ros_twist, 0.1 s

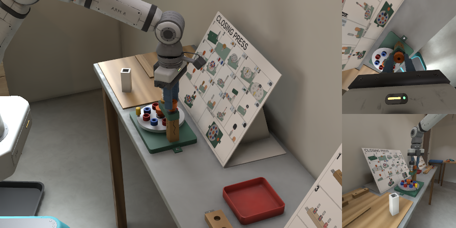R 642 -67 138, 0 0 -100, -41 -91 0, 29. Camera 666 -1383 991, -2 83 -56, 100 1 -2

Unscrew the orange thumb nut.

twist: {linear: {x: 0.000, y: 0.000, z: 0.000}, angular: {x: 0.00, y: 0.00, z: 0.00}}
gripper: {position: 0.044}
